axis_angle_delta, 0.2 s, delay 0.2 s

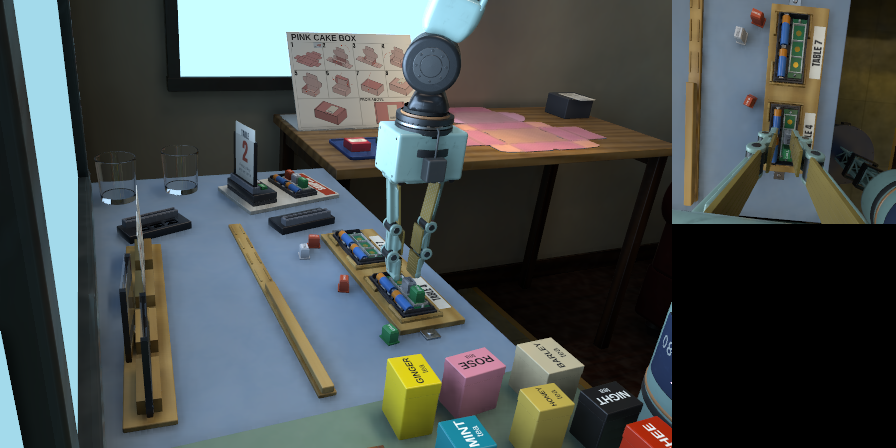R 580 -130 938, 1 0 -100, -96 -28 0, 26. Base. Camera 771 753 1402, -7 -91 -41, -100 5 7

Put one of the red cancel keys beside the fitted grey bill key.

position: 8.1 -2.7 -0.8; rotation: 0.00 0.01 -1.00 16.1; gripper: 3.0
base: 0.0 0.0 0.0
